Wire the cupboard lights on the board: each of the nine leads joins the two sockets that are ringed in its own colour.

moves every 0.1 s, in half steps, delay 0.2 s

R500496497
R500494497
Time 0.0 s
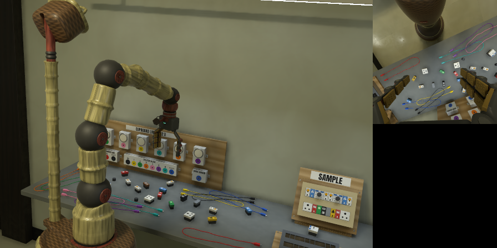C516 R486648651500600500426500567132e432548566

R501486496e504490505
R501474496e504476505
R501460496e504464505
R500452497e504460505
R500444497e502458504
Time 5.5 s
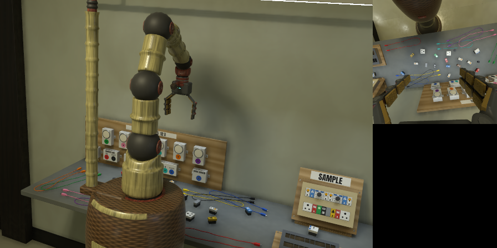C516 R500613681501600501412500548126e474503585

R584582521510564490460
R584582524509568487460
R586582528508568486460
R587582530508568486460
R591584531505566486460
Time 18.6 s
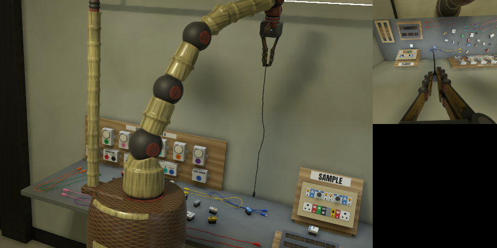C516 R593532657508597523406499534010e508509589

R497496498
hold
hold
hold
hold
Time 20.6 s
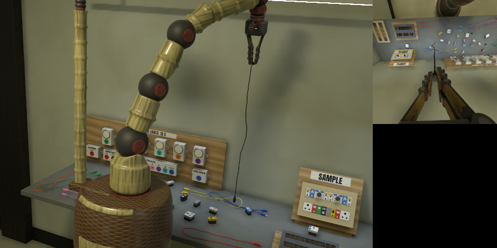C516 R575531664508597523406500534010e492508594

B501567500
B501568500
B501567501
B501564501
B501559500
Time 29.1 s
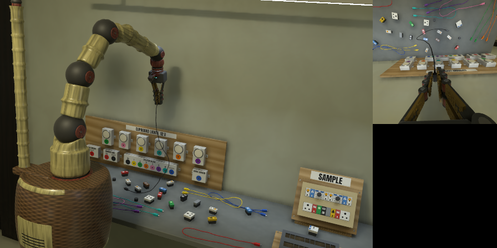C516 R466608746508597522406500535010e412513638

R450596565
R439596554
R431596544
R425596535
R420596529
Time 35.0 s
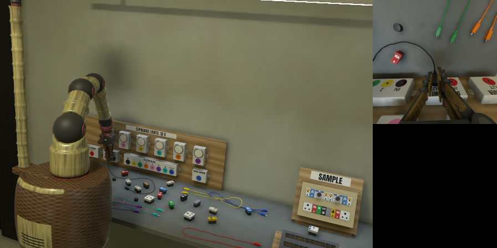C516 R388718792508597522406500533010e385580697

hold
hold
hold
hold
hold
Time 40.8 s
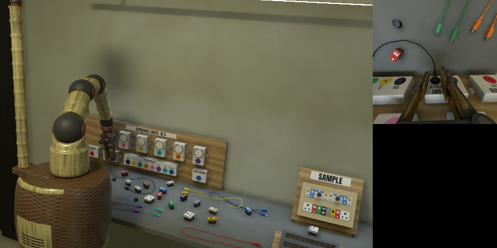C516 R389718794508597523406500533033e385582698

hold
R497462488
R494426478501500498500
R491392471501496498500
R494388456500490500500
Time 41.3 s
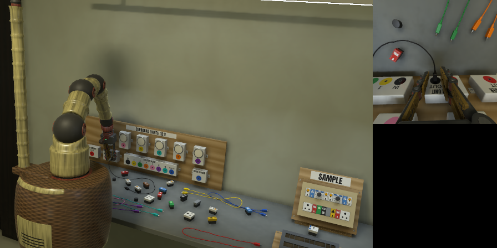C516 R389717794508597522406500533032e385580697

R511400441500478500500
R533426423497464500500
R553466405497450500500
R567494400497442500500
R568518399498438499500
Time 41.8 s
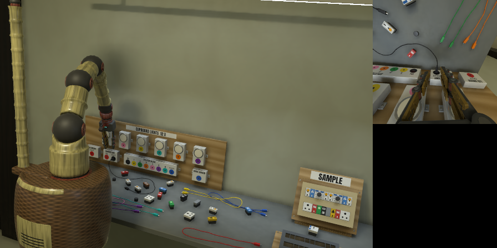C516 R390692781505597525402500518033e387555685

R566526409498438499500
R563532410498438499500
R566530409498436499500
R568524406500434500500
R571520398500434500500
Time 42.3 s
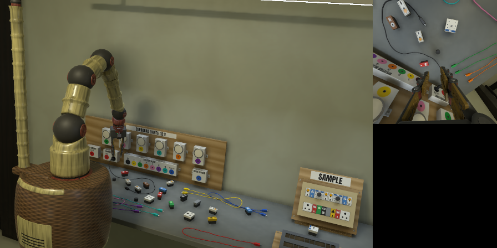C516 R407696757492597523407501464033e401548675

R573520395498438499500
R567524403498450499500
R555532417498464499500
R538540441498480499500
R523542462
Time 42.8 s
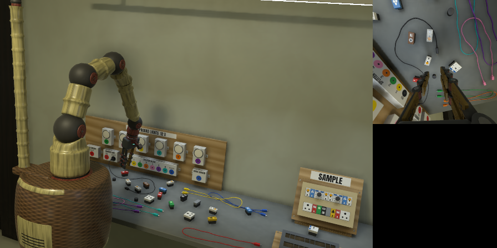C516 R425703732481597516439501421032e416549666

R510528483
hold
hold
hold
hold
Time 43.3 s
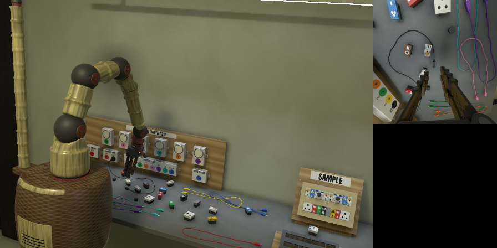C516 R431711724480597514446500416032e422554665

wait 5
R501498498
hold
hold
hold
R501516498500502500490
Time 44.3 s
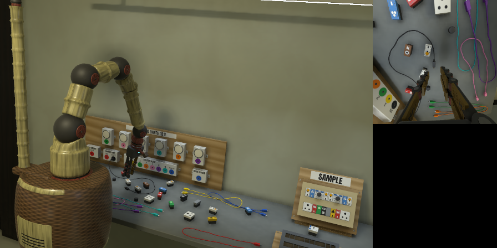C516 R431711724480597513446501416032e421554665

R501538498500506500500
R501560498500508500500
R502566501500510500500
R501564498502508501500
R500552497
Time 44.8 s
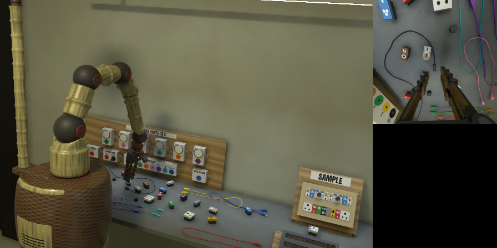C516 R431721724481597514442500418032e423560668

R499538494
R500524497
R500512497500502500500
hold
hold
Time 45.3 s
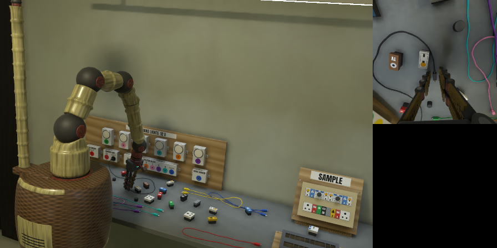C516 R431733724480597515440500420022e425571672

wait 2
R500498497
R501502498
R501504498
R500504497
R500502497
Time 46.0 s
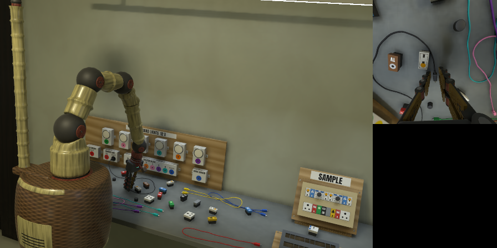C516 R431734724481597515439500421023e425572672

R500502497
R500502497
R500502497
R500496497
hold
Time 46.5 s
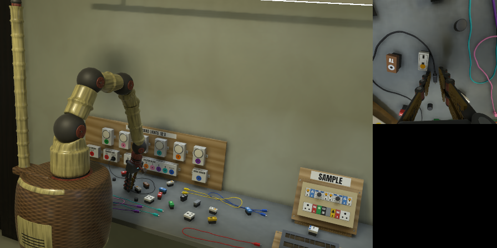C516 R431735724481597515439500421022e425573672

R501498498
hold
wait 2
R501498498500500500477
hold
hold
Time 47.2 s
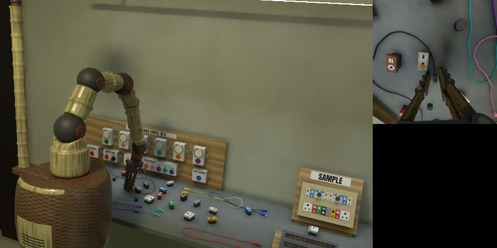C516 R431735724480597514439500421023e425573672

hold
hold
hold
hold
hold
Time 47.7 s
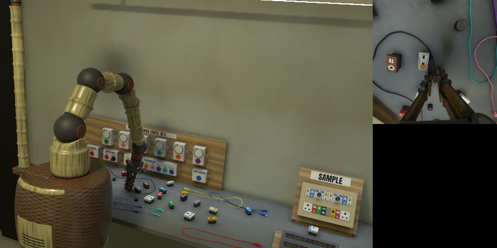C516 R431735724480597514439499421011e425574673

hold
hold
hold
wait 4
R502470497
R507442497
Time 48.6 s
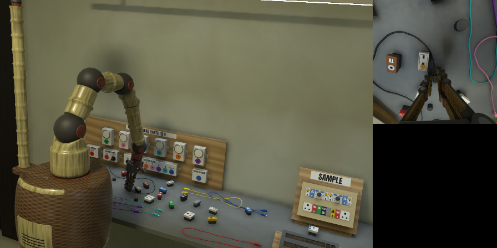C516 R431735724480597514439500421010e425574673

R521412498501510498500
R535398496500522500500
R553390499500536500500
R563392498499548502500
R569396503499558502500
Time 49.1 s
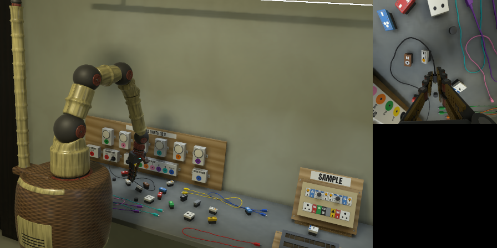C516 R437716724483597517431501427010e424560667

R571398507500564500500
R565396515500568500500
R557394524500570500500
R548390532498568499500
R544390539498566499500
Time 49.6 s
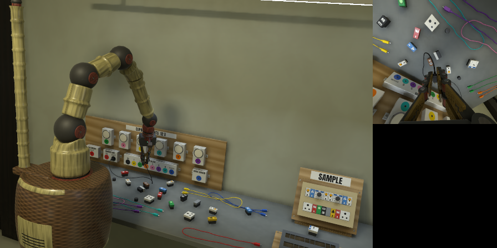C516 R454690727494597524403500474010e425541656

R540388544500560500500
R537388549500552500500
R533386551500540500500
R524388549500526500500
R500400542500514500500
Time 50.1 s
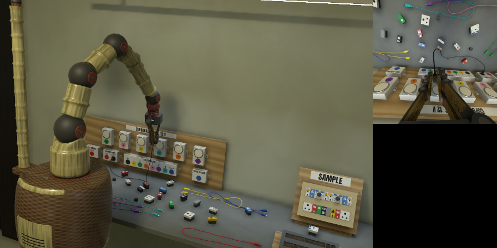C516 R465661738507597524404500527010e420528651

R470420528
R433448511
R404476497
R386502484
R379520477
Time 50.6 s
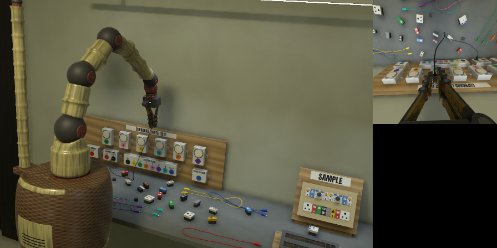C516 R458641746509597523407500536010e414521648

R381534473
R386540474
R389550476
R394560483
R403574494
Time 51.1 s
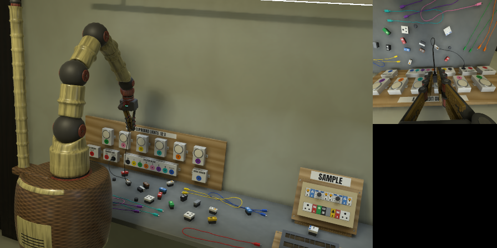C516 R426649740510597523407501536010e401517644

R415586505
R436596520
R458604534
R483610544
R501610553
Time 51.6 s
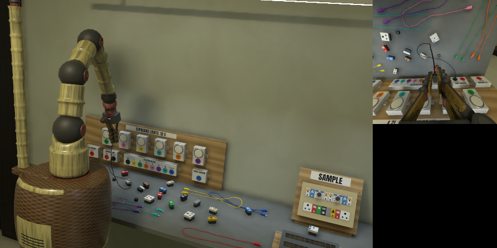C516 R404671742509597522407501536010e392525654

R516606561
R520602564
R524596566
R527590569
R528574567
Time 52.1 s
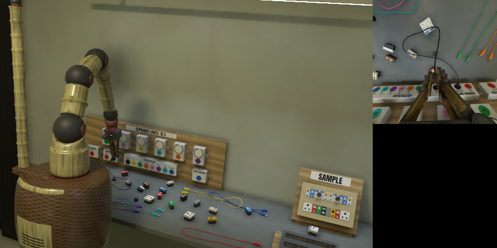C516 R405700758509597521407501536010e393547676

R527558562
R524538552
R521524540
R514506522
R506500505
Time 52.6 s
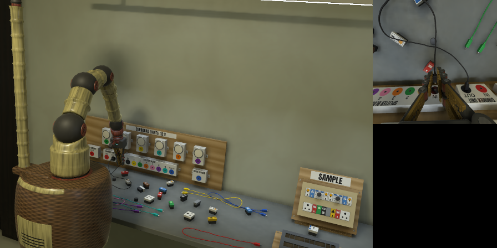C516 R410717774509597522407500536010e397568690

hold
hold
hold
hold
hold
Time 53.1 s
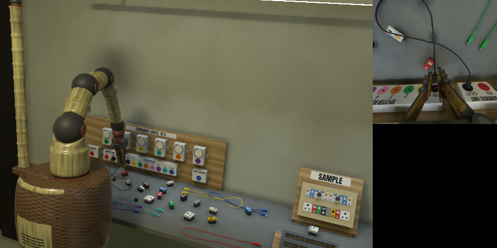C516 R411718776509597523407500536010e398571691

hold
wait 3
R501494496
hold
hold
hold
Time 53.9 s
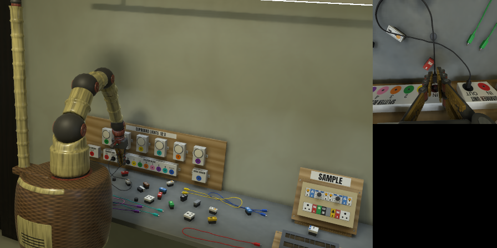C516 R411718776509597523407500536010e398571691

R505500506500498500500
R511504515500496500500
R513504519502496501500
R512500518
R506496509
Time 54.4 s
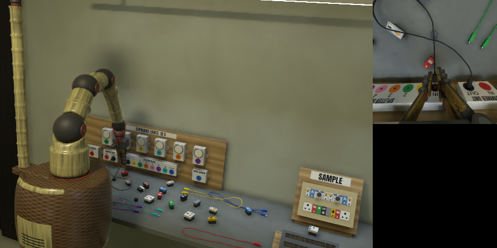C516 R412719778508597522406500534010e398573692

hold
R500494497501500498500
hold
hold
hold
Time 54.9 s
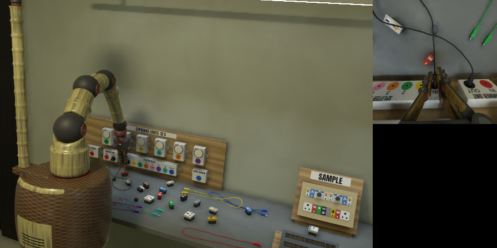C516 R413719781508597523406500533010e399574693

hold
hold
R503496500
hold
R503496500
R502494501
